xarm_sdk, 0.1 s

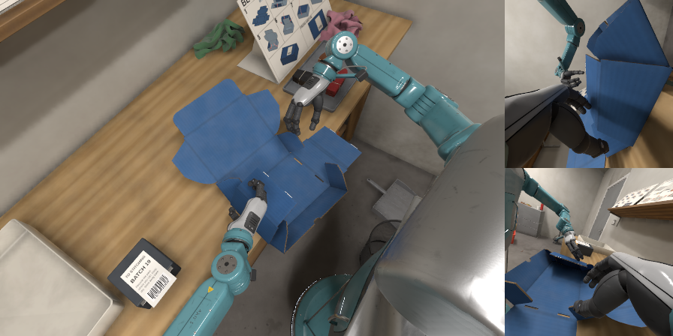R 443 -277 979, -21 41 -89, 44 85 28, 37, tips 15 19 125, 21 71 126, 4 72 125. L 473 -31 930, 71 -36 -60, 20 92 -33, 68, tips 15 -6 125, 21 -88 125, 4 -88 125. Base. Camera 229 172 1628, 35 -36 -87, -81 -58 -8
right.set_servo_cartesian([443.3, -277.1, 978.7, 162.2, -21.2, 159.1])
right.set_gripper_position(328)
right.move_thumb(15.1, 19.2, 124.6)
right.move_index(20.8, 70.8, 125.6)
right.move_middle(4.0, 71.5, 125.3)
left.set_servo_cartesian([473.4, -30.9, 930.1, -151.6, 46.8, -170.4])
left.set_gripper_position(600)
left.move_thumb(15.4, -5.7, 124.5)
left.move_index(21.1, -88.4, 124.8)
left.move_middle(3.8, -88.4, 125.1)
base.move(0.0, 0.0, 0.0)

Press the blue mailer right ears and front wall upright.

right.set_servo_cartesian([449.5, -273.8, 972.8, 168.6, -15.8, 161.1])
right.set_gripper_position(263)
right.move_thumb(15.1, 22.2, 124.6)
right.move_index(20.8, 71.8, 125.6)
right.move_middle(5.0, 71.5, 125.3)
left.set_servo_cartesian([473.2, -31.0, 929.6, -151.8, 46.8, -170.6])
left.set_gripper_position(601)
left.move_thumb(15.4, -5.6, 124.5)
left.move_index(22.1, -88.1, 124.8)
base.move(0.2, 0.0, 0.0)
